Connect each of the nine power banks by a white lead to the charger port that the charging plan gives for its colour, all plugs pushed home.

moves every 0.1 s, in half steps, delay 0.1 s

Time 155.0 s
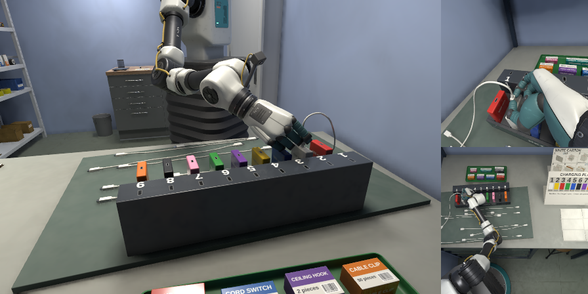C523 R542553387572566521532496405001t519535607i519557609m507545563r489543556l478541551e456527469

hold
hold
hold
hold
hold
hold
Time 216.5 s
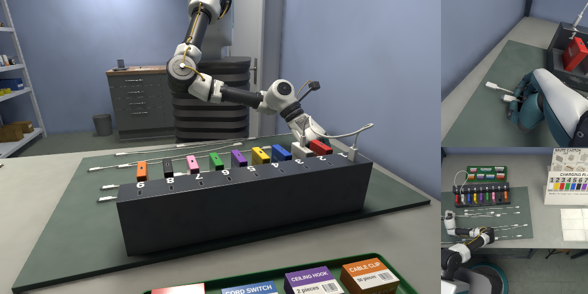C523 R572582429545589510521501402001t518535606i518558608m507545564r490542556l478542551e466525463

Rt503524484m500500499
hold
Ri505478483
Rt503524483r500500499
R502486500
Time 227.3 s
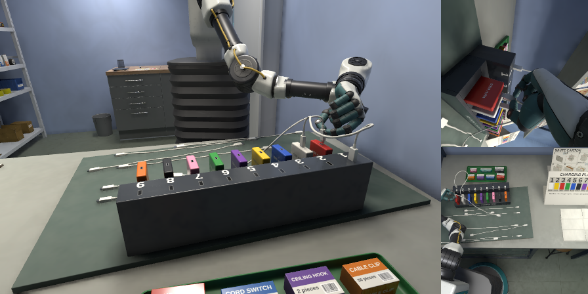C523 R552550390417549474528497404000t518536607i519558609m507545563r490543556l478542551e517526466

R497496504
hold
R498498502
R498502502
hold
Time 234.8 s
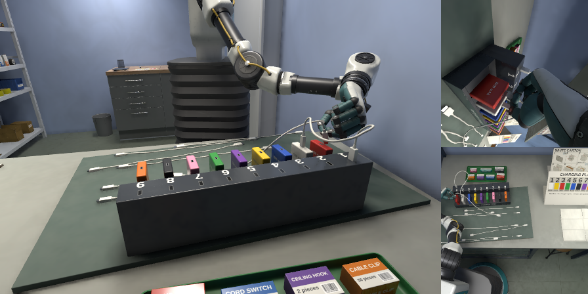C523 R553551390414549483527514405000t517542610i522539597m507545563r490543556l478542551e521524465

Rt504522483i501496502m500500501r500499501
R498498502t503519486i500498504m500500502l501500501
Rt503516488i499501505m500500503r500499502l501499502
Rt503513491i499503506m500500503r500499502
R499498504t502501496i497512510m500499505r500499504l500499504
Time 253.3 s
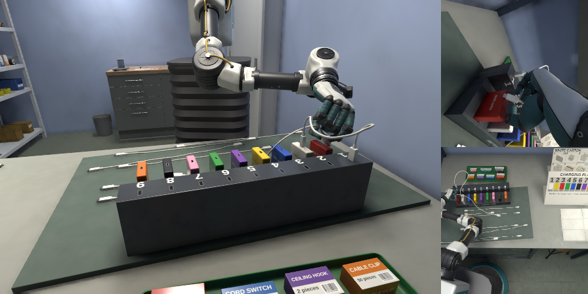C523 R553554388455582465536481409011t517528606i517565608m506543575r490540566l479539559e489520453

hold
hold
R501496504
hold
hold
R502498502
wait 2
Rt500505500i500495500
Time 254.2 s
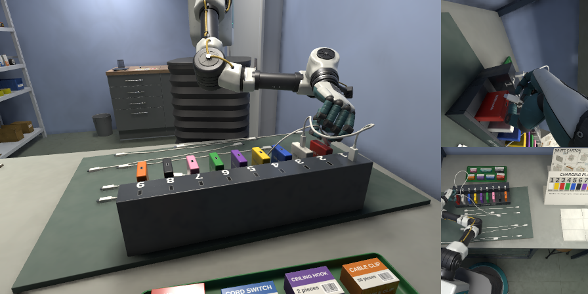C523 R553554388455582465536481409011t517528606i517565608m506543575r490540566l479539559e489520453

hold
Ri500495500
Ri501495500
R500496502t500501500i501495500
Rt500497500i501495500
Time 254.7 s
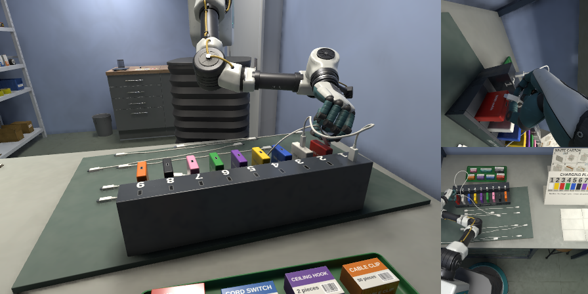C523 R553554388455582465536481409002t517533607i518559608m506543574r490540566l479539559e489520453

Rt500499499i500499499
Rt500503498i500497497m500500498r500500499l500500499
Rt501507497i501495496m500500497r500500497l500500497
Rt501507497i501494496
Rt501506498i501493497m500500497r500500497
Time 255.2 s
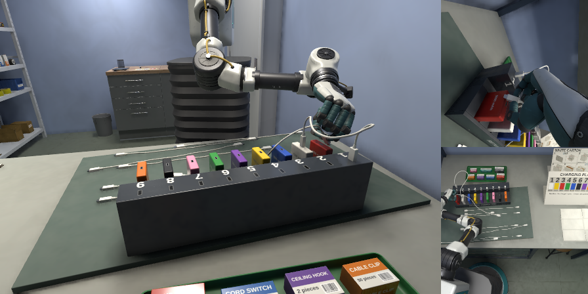C523 R553554388455582465536481409001t518534605i519557607m506543572r490540563l479539557e489520453

Ri501492497m500500497r500500497l501501498
Rt501506498m500500497l501501498
Rm500500497r500500497l500501498
Rm500500497r500500497l500500498
hold
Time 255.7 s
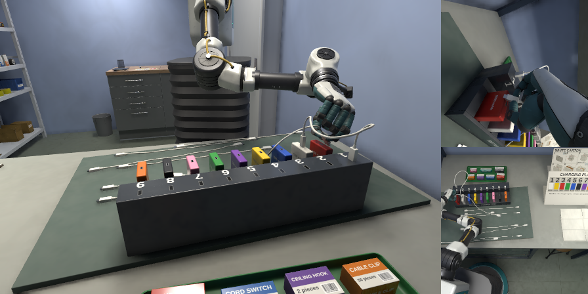C523 R553554388455582465536481409001t518534606i518556608m506543567r490540559l479541554e489520453

Rm500500497r500501498l500500498
R500496502t501509496i502490494l500501498
R500492502t502516491i504484489m500501498l500501499
R500486502t503522486i505479483r499501499
R500482502m500501499
R500480502t503523486i505478484m500501499r499501499l500501499
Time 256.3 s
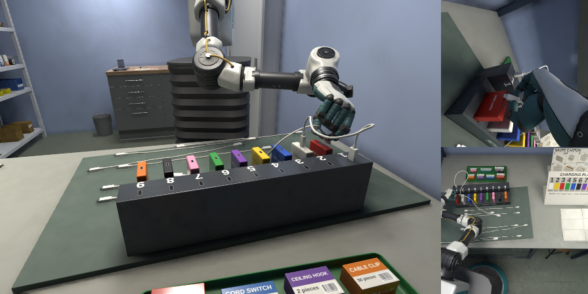C523 R553553388455582465536481409000t518535605i519555607m506544564r490542557l478541552e489519452

Ri505479485r500501499
hold
hold
R502496502
hold
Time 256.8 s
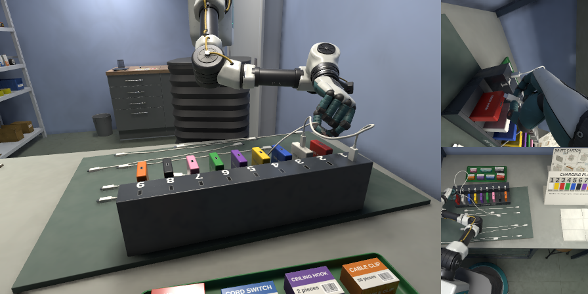C523 R553551388455582465536481409000t517535606i519555607m506545563r490543556l478542551e489518452

hold
R500496502499502506500
R499494504499504514500
R499494504500508522500
R499494504499510526500
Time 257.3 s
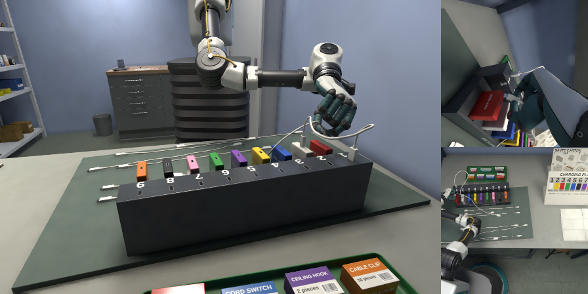C523 R553551388448578467535484408000t517535606i519555607m506545563r490543556l478542551e494522455

R499494506498510530500
R497494506500510535500
R497494506499510536500
R497494506499512536500
R497494506498512534500
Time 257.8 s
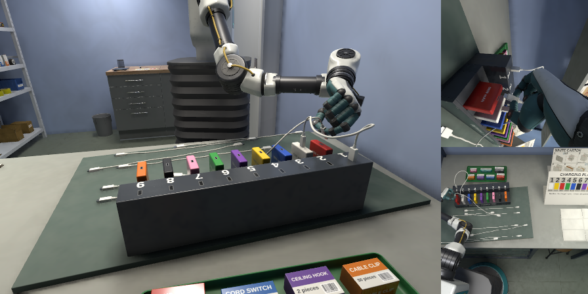C523 R551549389425560473529493405000t517535606i519555607m506545563r490543556l478542551e510526462

R497494506498510534500
R501498504496506534500
R503502505493504535500
R505506505492502531500
R505504505493500527500
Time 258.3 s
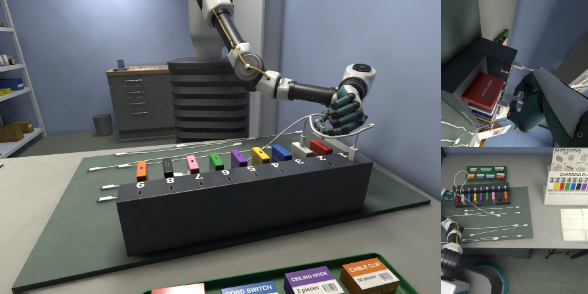C523 R551549390409534476525497403000t517535606i519555607m506545563r490543556l478542551e523525468

R503502505494498519500
R501500504495498513500
R499498504499500508500
hold
R498496502500500500500
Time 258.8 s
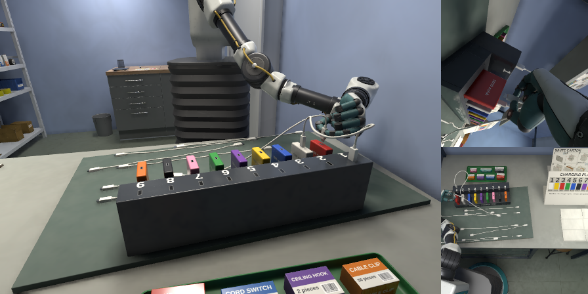C523 R552550390406523475525498403000t517535606i519555607m506545563r490543556l478542551e527524470

hold
hold
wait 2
R495496503
Rt503523484i505479485
R496496501
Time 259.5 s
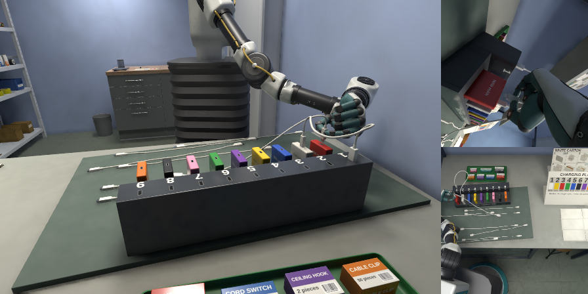C523 R552550390406523475526498403000t517535606i519555607m506545563r490543556l478542551e526525470

hold
hold
hold
R497498504
R497502504
hold
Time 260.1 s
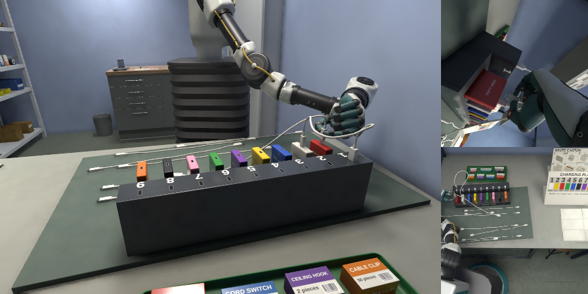C523 R551550390406523475525498403000t517535606i519555607m506545563r490543556l478542551e526525470

R499500504
R499500504
hold
R498500502
hold
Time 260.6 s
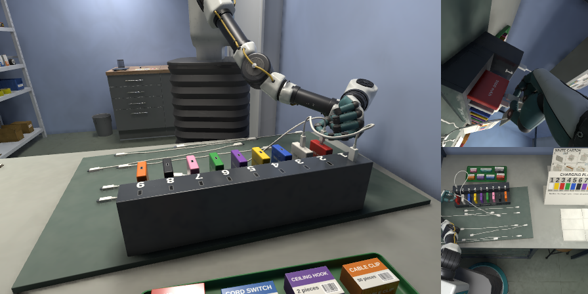C523 R551551390406523475525497403000t517535606i519555607m506545563r490543556l478542551e527525470

hold
hold
hold
R499500504
hold
R497500504
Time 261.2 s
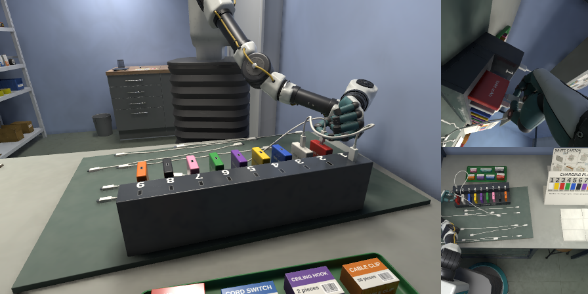C523 R552551390406523475526497403000t516536606i519556607m506545563r490543556l478542551e527525470

hold
R498500502
hold
R497500504
R497500504
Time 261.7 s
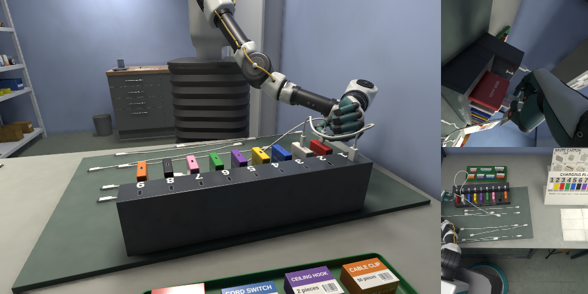C523 R552552390406523475526497403000t516536606i519556608m506545563r490543556l478542551e527525470

hold
hold
R497502504
R497504504
R497506504
R497506504
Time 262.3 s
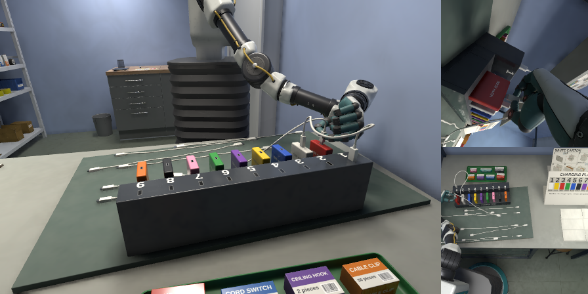C523 R552552390406523475526497403000t516536606i519556608m506545563r490543556l478542551e527525470

R497506504
R497508504
hold
hold
hold
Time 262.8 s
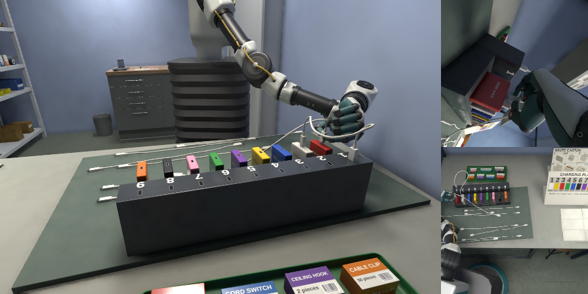C523 R552552390406523475525497403000t514536606i519556608m506545563r490543556l478542551e528524470

hold
R497508506t507523484i505479485
R497510506
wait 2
R497502506
R497496506t506518489i503483490
Rt502506497i501494497
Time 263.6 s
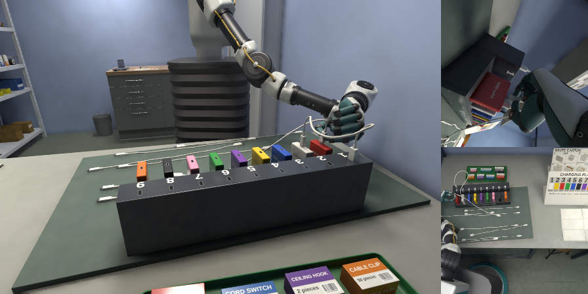C523 R552552390406523475525497403000t515536606i519556608m506545563r490543556l478542551e527524470

Rt499499500i500501500
R497498506t498497500i499503500
Rt499495500i500504499
Rt501493502i499506499m500499505r500500503l501498502
Rt503496500m500498507r500499504l500499503
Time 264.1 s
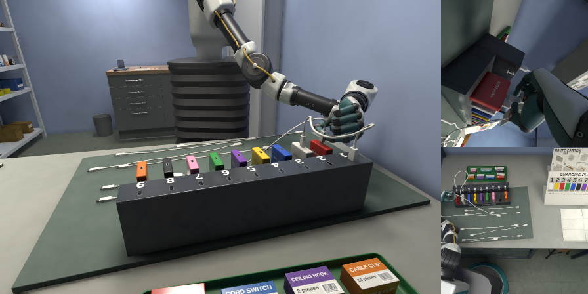C523 R552552390406523475526498403005t514532606i518560608m506545563r490543556l478542551e527525471

Rt503499500i499503500m500498508r500498507l500499504
Rt502502499m500500506r500499504l500499503
Rt501502500i500499500m500501504r500501504l501497504
Rm500500502r500500502l501498503
Rm500500502r500500502l501499504
